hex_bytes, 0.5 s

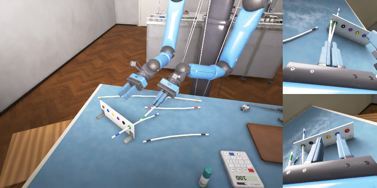R -87 485 644, -67 36 -66, -65 15 74, 36. L 69 508 604, -62 46 -64, -77 -19 61, 6. Camera 1347, 0 60 80, 100 0 0

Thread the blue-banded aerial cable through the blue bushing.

6ED32E8E681487D64B9F388B2E384F7EF803643FEB
